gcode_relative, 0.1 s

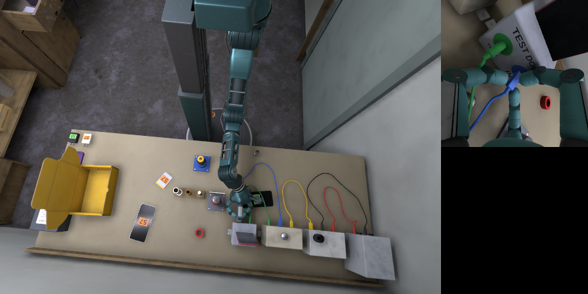R 151 -596 43, 6 -84 -54, -86 -32 40, 20, tips 0 -20 136, 14 8 134, -16 10 137. Base. Camera 55 -591 1072, -2 30 -95, 99 11 1

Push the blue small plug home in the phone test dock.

G91 G1 X0.1 Y0.5 Z-0.8 A-2.3 B0.0 C0.0 S29.9
